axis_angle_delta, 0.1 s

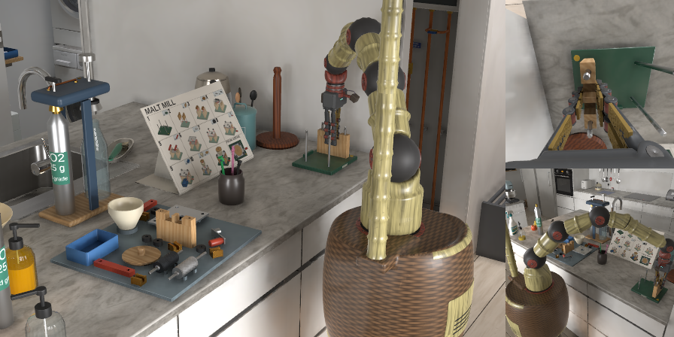R 547 -561 80, 1 -2 -100, -3 100 -2, 22. Base. Camera -795 1714 990, 56 -75 -36, -80 -60 0

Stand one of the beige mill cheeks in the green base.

position: 0.0 1.0 -0.1; rotation: 0.96 0.26 0.11 1.4; gripper: 1.3
base: 0.0 0.0 0.0
